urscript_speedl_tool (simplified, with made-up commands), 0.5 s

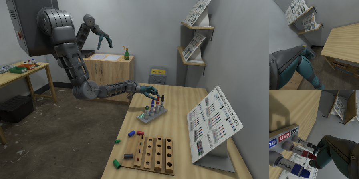R 169 526 936, 74 27 -62, 64 0 77, 14, tips 15 26 124, 15 66 125, 7 45 66, -10 42 59. L -230 249 1249, 0 100 0, -76 0 -65, 96, tips 15 12 123, 21 -106 124, 4 -106 125, -13 -107 122. Camera 669, 1 44 90, 100 -2 0

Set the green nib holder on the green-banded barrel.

right: speedl(in_tool([-0.052, -0.011, -0.015, 0.10, 0.06, 0.04]), a=5)
right: rq_move(215)
right: set_thumb([0.000, 0.003, 0.000])
right: set_index([0.001, -0.002, 0.001])
right: set_middle([0.000, -0.003, 0.007])
right: set_ring([0.000, -0.002, 0.009])
left: speedl(in_tool([0.000, 0.000, 0.000, 0.00, 0.00, 0.00]), a=5)
left: rq_move(0)
left: set_thumb([0.000, 0.000, 0.000])
left: set_index([0.000, 0.000, 0.000])
left: set_middle([0.000, 0.000, 0.000])
left: set_ring([0.000, 0.000, 0.000])
